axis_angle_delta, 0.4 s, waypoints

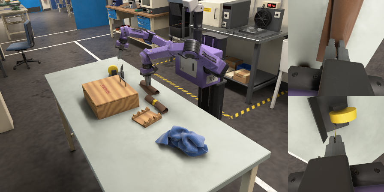R 499 -408 1039, 32 -13 -94, 86 -37 34, 1. L 439 -50 926, 0 0 -100, -100 -3 0, 8. Base. Camera 1118 1264 1644, -38 -79 -48, -88 47 -8

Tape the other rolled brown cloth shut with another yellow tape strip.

right position: 0.0 0.0 0.0; rotation: 0.31 0.95 -0.01 0.1; gripper: 0.0
left position: 0.5 0.0 -0.3; rotation: 0.90 -0.25 -0.35 0.1; gripper: 0.9
base: 0.0 0.0 0.0
